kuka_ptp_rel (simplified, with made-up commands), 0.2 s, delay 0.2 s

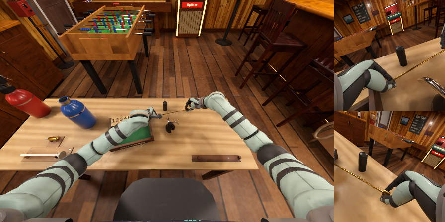R joints 38 34 -29 86 70 -64 42, 563 -127 35, -11 41 -91, 97 25 0, 5, tips 13 26 104, 13 50 106, 6 37 55. L joints 34 27 -42 104 33 -82 104, 512 60 27, 11 -41 -91, -97 -26 0, 0, tips 13 -35 104, 14 -42 105, 5 -38 55. Torso joints 244. Base. Head 0 46. Camera 138 0 582, 60 0 -80, 0 -100 0

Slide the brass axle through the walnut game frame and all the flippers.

R: PTP_REL {A1 0.10, A2 -0.37, A3 -0.26, A4 0.21, A5 -0.60, A6 -0.12, A7 0.69}
R: GRIP(0.0)
L: PTP_REL {A1 -0.36, A2 0.61, A3 0.25, A4 0.48, A5 0.24, A6 0.21, A7 -0.24}
L: GRIP(0.3)
